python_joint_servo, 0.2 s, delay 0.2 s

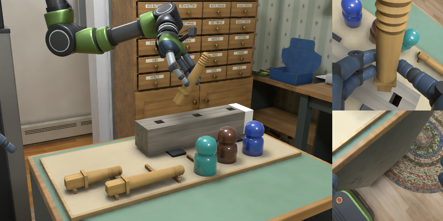R joints -11 4 91 48 -98 39, 515 -7 83, 39 43 -81, 80 -60 7, 126, tips 0 -75 146, 12 74 147, -12 74 147. L joints 49 4 105 63 -89 68, 519 492 203, 65 12 -75, 44 -87 24, 20, tips 0 18 144, 12 -19 146, -12 -20 146. Torso joints 770. Base. Camera 1310 -27 433, -83 47 -32, 49 87 2
right.servo_j([-0.186, 0.073, 1.580, 0.841, -1.702, 0.673])
right.gripper.move(0.126)
right.move_thumb(0.000, -0.075, 0.146)
right.move_index(0.012, 0.074, 0.147)
right.move_middle(-0.012, 0.074, 0.147)
left.servo_j([0.862, 0.070, 1.828, 1.106, -1.558, 1.187])
left.gripper.move(0.020)
left.move_thumb(0.000, 0.018, 0.144)
left.move_index(0.012, -0.019, 0.146)
left.move_middle(-0.012, -0.020, 0.146)
torso.move(0.770)
base.move(0.000, 0.000, 0.000)

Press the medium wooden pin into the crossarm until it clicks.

left.servo_j([1.065, 0.100, 1.591, 1.221, -1.779, 0.362])
left.gripper.move(0.005)
left.move_thumb(0.000, -0.002, 0.135)
left.move_index(0.012, -0.001, 0.139)
left.move_middle(-0.012, 0.001, 0.138)
